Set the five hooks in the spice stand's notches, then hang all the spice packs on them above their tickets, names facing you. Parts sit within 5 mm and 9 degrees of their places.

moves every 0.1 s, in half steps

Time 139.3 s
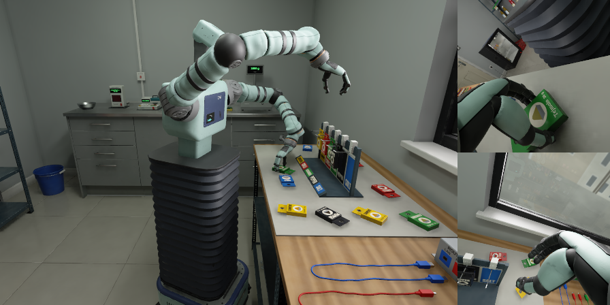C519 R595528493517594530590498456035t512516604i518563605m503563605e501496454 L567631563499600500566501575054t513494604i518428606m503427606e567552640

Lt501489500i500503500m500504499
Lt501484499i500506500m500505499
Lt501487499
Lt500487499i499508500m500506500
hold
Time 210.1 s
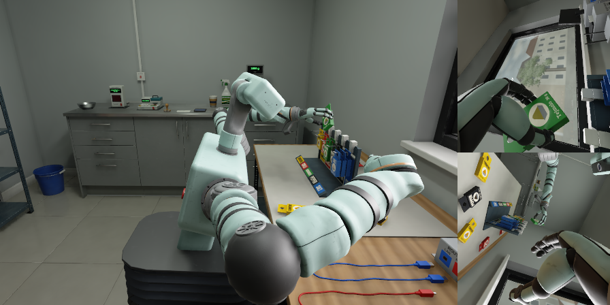C519 R597566394582542539468479592065t513500604i518578605m503578605e509559316 L603562527593536494480564574051t512492604i517429605m504429605e490570577

L468536551531500483500e449514488
L478550546534502488500e463502489
L488562539535504494500e482500494
L493572532535506497500e492494497
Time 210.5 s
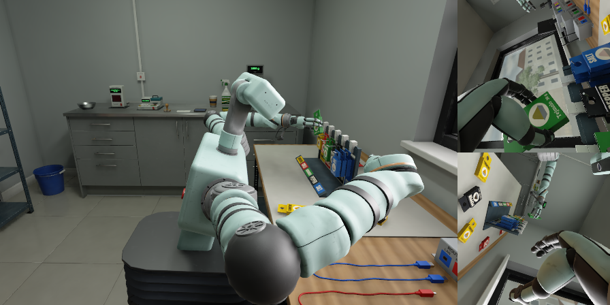C519 R597566394582542538468479592065t513500604i518578605m503578605e509559316 L597573538597524501488543589051t512492604i517429605m504429605e481573575

L496578532536508500500e503492500
L497578530534510501500e509488502
L498576529534512501500e516490505
L499572527533514503500
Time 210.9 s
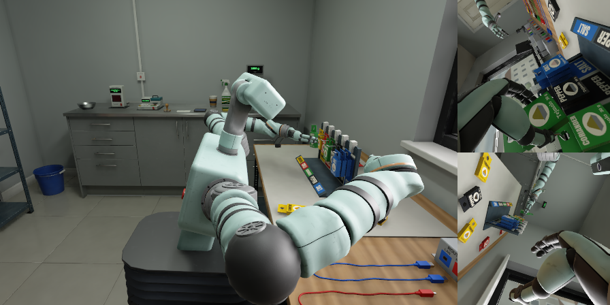C519 R597566394582542538468479592065t513500604i518578605m503578605e509559316 L597591545597523500496518598051t512492604i517429605m504429605e482571575

L505562524529512502500
L513550520522510501500
L516530512514506501500
L515514504507504500500
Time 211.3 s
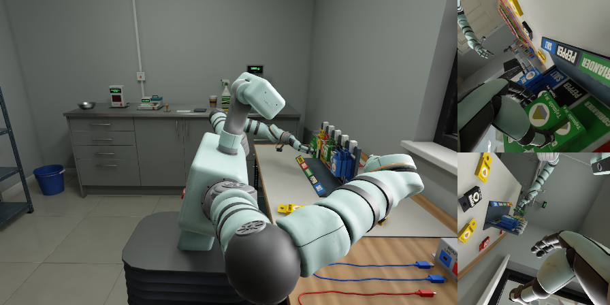C519 R597566394582542538468479592065t513500604i518578605m503578605e509559316 L599602549597524496504503600051t512492604i517429605m504429605e489570577

L507502500
L501498498502500501500
L498496499
hold
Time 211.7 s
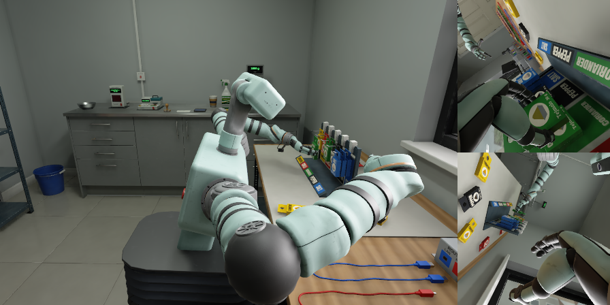C519 R596566394582542538468479592065t513500604i518578605m503578605e509559316 L601604549597524495505500600051t512492604i517429605m504429605e490569577

hold
L501496498500498500500
L506496499
L512496497
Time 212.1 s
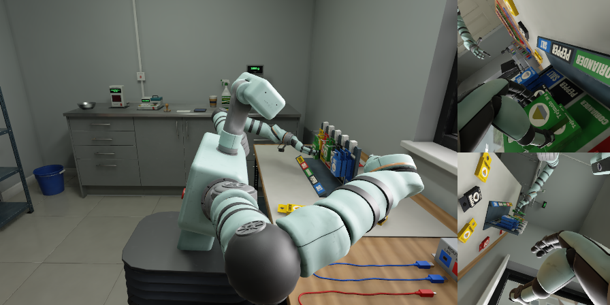C519 R597566394582542538468479592065t513500604i518578605m503578605e509559316 L602604549597525496504500600051t512492604i517429605m504429605e491569577

L518498496502500501500
L521498499
L523500500
L521502499
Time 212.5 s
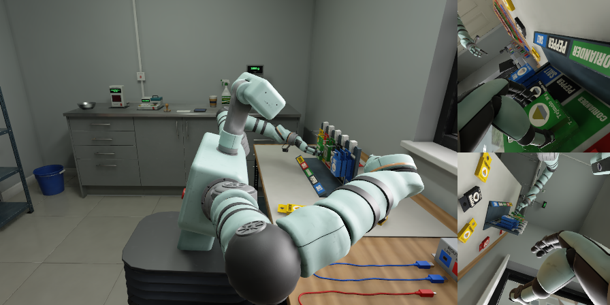C519 R597566394582542538468479592065t513500604i518578605m503578605e509559316 L607604549597525496504500600051t512492604i517429605m504429605e497568578

L518502499
L513500500
L507500498t501490500i500506500m500503500
L501502498t500497500i500502500m500501500
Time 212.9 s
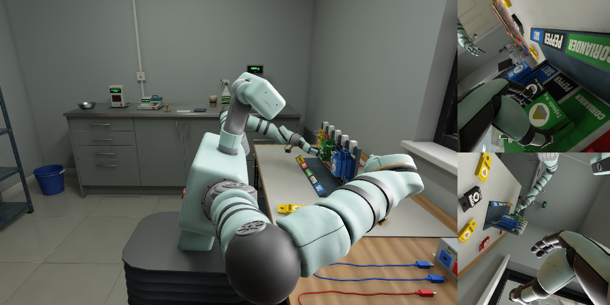C519 R597566394582542538468479592065t513500604i518578605m503578605e509559316 L610605549597525496504499600051t512492604i517429605m504429605e501568578

L500504500t500501500i500499500m500499500
Lt500501500i500499500m500499500
Lt500501500i500498500m500498500
Lt500502500i500498500m500497500
Lt500506500i500494500m500494500
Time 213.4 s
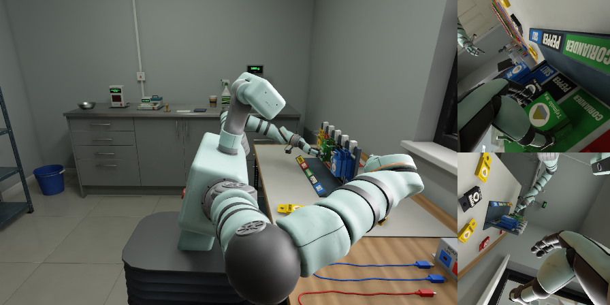C519 R597566394582542538468479592065t513500604i518578605m503578605e509559316 L610606549597525496504499600056t513495605i517427605m504426605e501568578

Lm500495500
Lt500504500m500497500
Lt500501500
hold
L498496496
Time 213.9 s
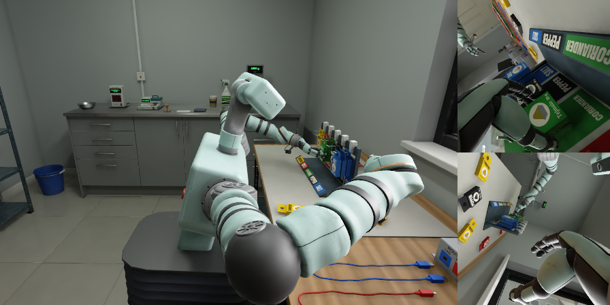C519 R597566394582542538468479592065t513500604i518578605m503578605e509559316 L610606549597525496504499600066t512500605i517422605m504422605e501568578

hold
hold
hold
L488496499
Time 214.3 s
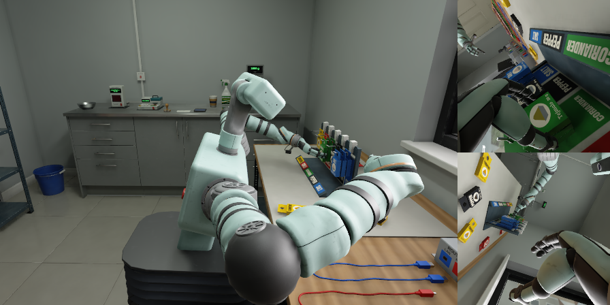C519 R597566394582542538468479592065t513500604i518578605m503578605e509559316 L610606549597525496504499600066t512500605i517422605m504422605e501568578

L476496499
L461496495499502502500
L453494489498506503500
L455488473496514505500e475504496
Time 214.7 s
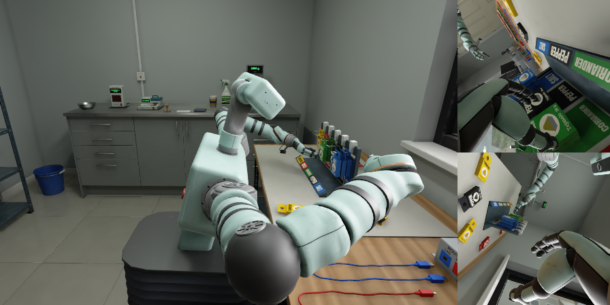C519 R596566394582542538468479592065t513500604i518578605m503578605e509559316 L602606547596527493507501600066t512500605i517422605m504422605e494568577

L462486458496522509500t500503500i500497500m500497500
L470484447497528513500
L477482437498532516500
L484482432497534518500
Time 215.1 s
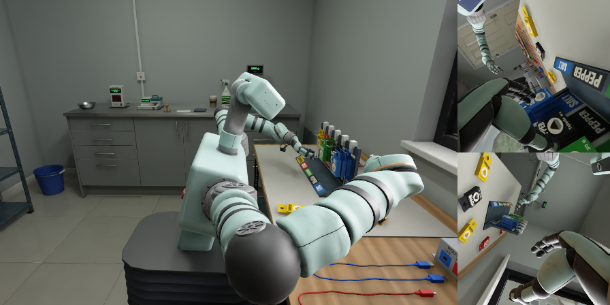C519 R597566394582542538468479592065t513500604i518578605m503578605e509559316 L596603536591535475525504597071t512503605i518419605m504419605e494566577

L487482432499532517500
L491482430503530520500
L494484430504530521500
L495488431507530520500
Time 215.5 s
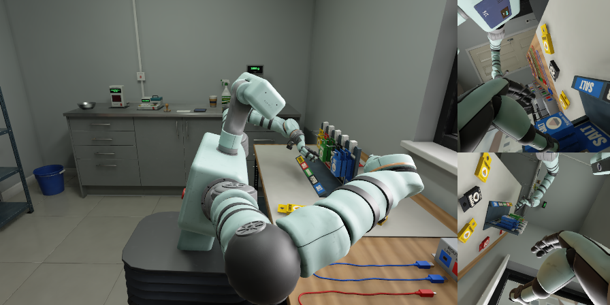C519 R597566394582542538468479592065t513500604i518578605m503578605e509559316 L594601518574550454548509587072t512503605i518419605m503419605e504563577

L496490429509528522500
L495492428513526523500
L495492428516524522500
L495494428516522522500
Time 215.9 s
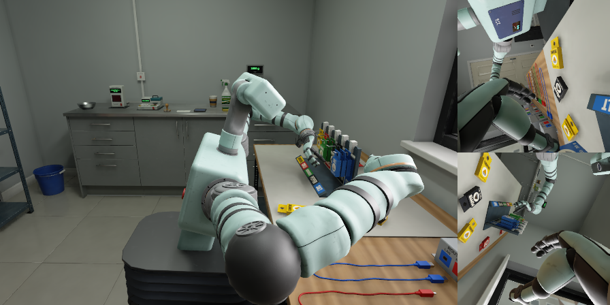C519 R597566394582542538468479592065t513500604i518578605m503578605e509559316 L593600502554566448562510578072t512503605i518419605m503419605e520561576

L494498430516522522500
L492504431519520522500e584482466
L492506431521518521500
L491508433524516521500
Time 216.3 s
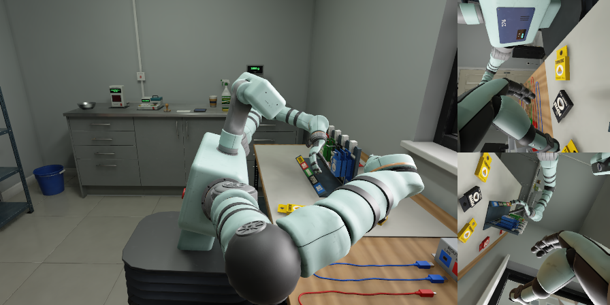C519 R597566394582542538468479592065t513500604i518578605m503578605e509559316 L591602487534581453572510569072t512503605i518419605m503419605e537558569

L488512433524516521500
L484514435525514519500
L480518437528512519500
L479522441529512517500
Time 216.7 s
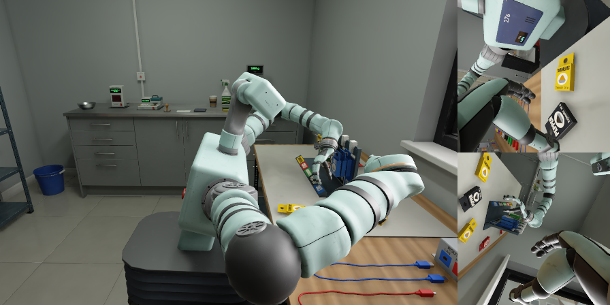C519 R597566394582542538468479592065t513500604i518578605m503578605e509559316 L587607473516594469577508563072t512503605i518419605m503419605e553554557

L483526444528512516500
L494530445529510515500e562486412
L505530448530508513500
L511534456529506512500
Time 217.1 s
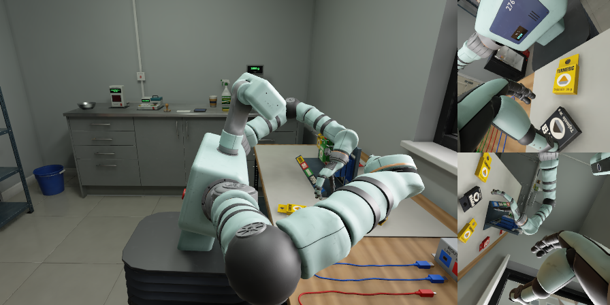C519 R597566394582542538468479592065t513500604i518578605m503578605e509559316 L587614462503599490581503558072t512503605i518419605m503419605e567551538

L514536465522504507500
L512530481515502504500
L505522494507502500500
L500510500
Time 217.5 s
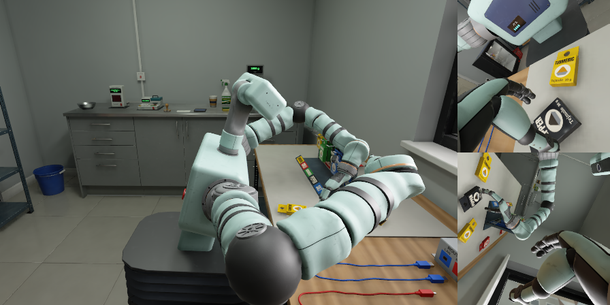C519 R597566394582542538468479592065t513500604i518578605m503578605e509559316 L589621458500600500582500557072t512503605i518419605m503419605e573553527

L499500502500500500500
hold
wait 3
L498498503
hold
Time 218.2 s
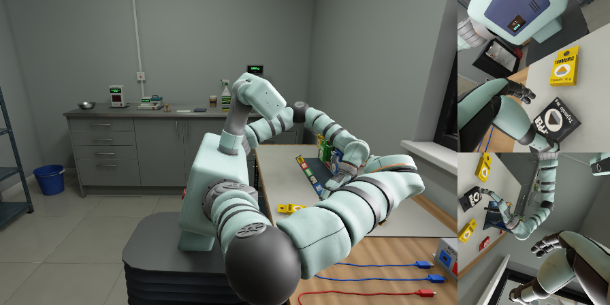C519 R597566394582542538468479592065t513500604i518578605m503578605e509559316 L589621458500600500582500557072t512503605i518419605m503419605e573554527

L498498503
hold
hold
L498504503
L498512503
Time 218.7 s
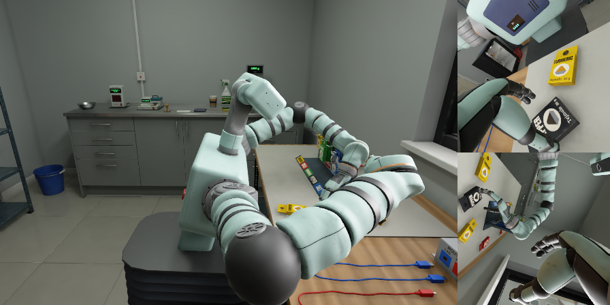C519 R597566394582542538468479592065t513500604i518578605m503578605e509559316 L589622458500600500582500557072t512503605i518419605m503419605e573554527

L498522503
L498530503498500499500t500498500i500503500m500503500
L498530503t500495500i500505500m500505500
L498526503i500505500m500505500
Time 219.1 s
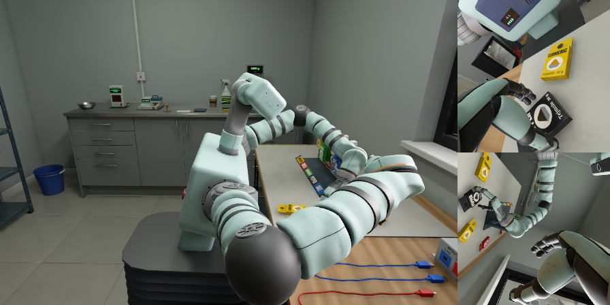C519 R597566394582542538468479592065t513500604i518578605m503578605e509559316 L589628459500600500582500557067t512501605i517421605m504421605e574557527

L498516503t500496500i500505500m500505500
L496508502t500496500i500505500m500505500
Lt500496500i500505500m500505500
Lt500496500i500505500m500505500
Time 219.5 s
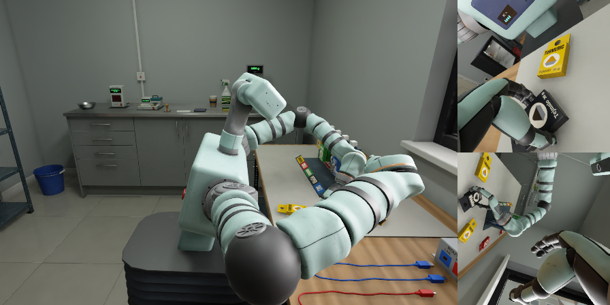C519 R597566394582542538468479592065t513500604i518578605m503578605e509559316 L589631459500600500582500557055t513496605i517428605m504428605e575559527

L499498502t500496500i500505500m500505500
Lt500501500i501500500m499500500
Lt500495500i500502500m500501500
Lt500490500i500505500m500502500
Lt501486500i500508500m500504500
Lm500504499
L499496502t501487499i500509499m500505499
L497488500
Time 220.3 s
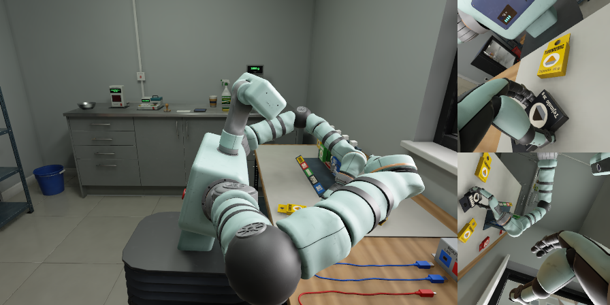C519 R597566394582542538468479592065t513500604i518578605m503578605e509559316 L589631459500600500582500557051t513493605i518430605m503430605e575559527

L496476502
L486466505496500499500t500487499
L476460509488500499500
L458464516478500499500
